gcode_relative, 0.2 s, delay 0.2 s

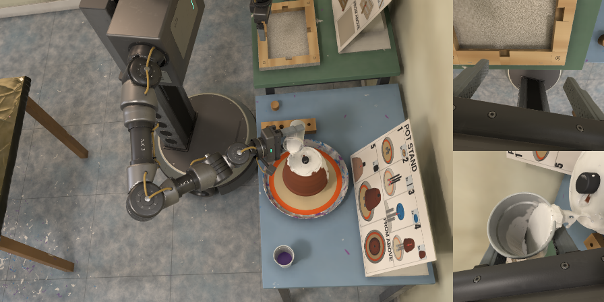R 550 -301 248, 83 53 -20, -1 -34 -94, 53. L 361 139 214, 0 0 -100, 0 -100 0, 110. Camera 660 -912 1549, -23 37 -90, 97 21 -16

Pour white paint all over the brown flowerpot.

T1 G91 G1 X13.8 Y-10.4 Z0.0 A0.5 B0.2 C-0.2 S48.1
